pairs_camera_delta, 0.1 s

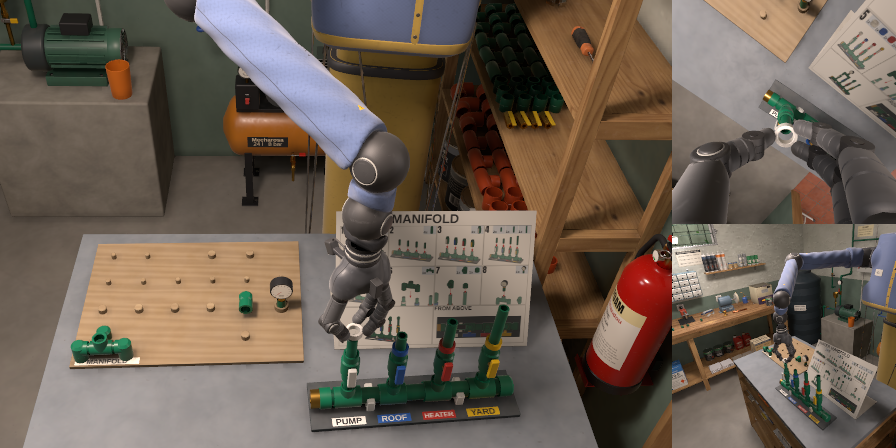R 32 182 1309, -6 74 67, 81 -36 47, 21, tips 0 -22 176, 15 21 177, -15 21 178. Base. Camera 2092, 5 -73 -68

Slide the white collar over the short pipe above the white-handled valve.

position x=-2 y=+6 z=+7 rotation rx=-0.1 ry=+0.1 rz=+0.0 grip=-15 thumb thumb_x=+0 thumb_y=+7 thumb_z=-2 index index_x=+0 index_y=-5 index_z=-2 middle middle_x=+0 middle_y=-4 middle_z=-1 | base forward=+0 left=+0 turn_left=+0.0
